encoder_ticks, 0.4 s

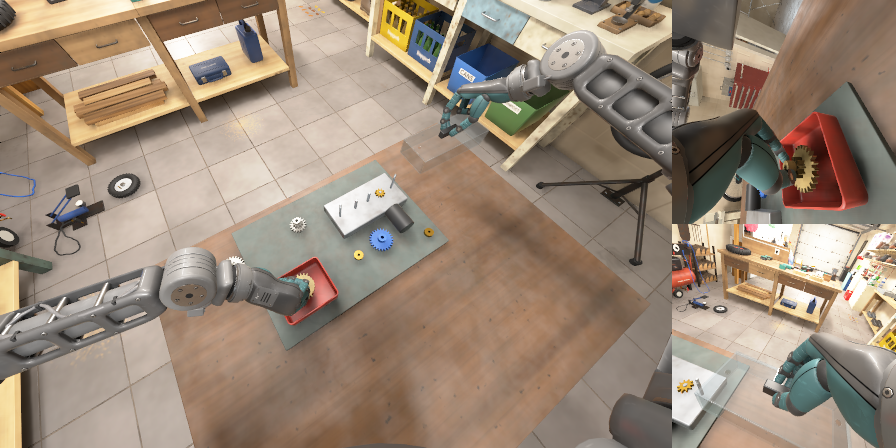R joints 104 57 -105 69 125 -58 -15, 652 -359 184, -13 28 -95, 91 41 -1, 10, tips 16 35 124, 23 60 125, 6 59 125, -10 43 56. L joints 76 64 -92 137 102 -40 -85, 335 57 77, 42 -39 -82, 68 74 0, 4, tips 16 -34 123, 16 -61 125, 7 -45 63, -10 -43 55. Torso joints 373. Base. Head -8 64. Camera 222 -8 597, 44 -6 -90, -13 -99 0
3226,2697,851,2829,3471,1390,1873,10,16,35,124,23,60,125,6,59,125,-10,43,56,2912,2779,1004,3603,3204,1588,1083,4,16,-34,123,16,-61,125,7,-45,63,-10,-43,55,373,0,0,2048,1960,2773

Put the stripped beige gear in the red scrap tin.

3226,2697,852,2828,3471,1389,1873,0,16,46,121,23,56,124,6,54,122,-10,43,55,2883,2774,989,3591,3175,1606,1070,2,16,-34,123,16,-60,124,7,-45,62,-10,-43,56,374,0,0,2048,1960,2773
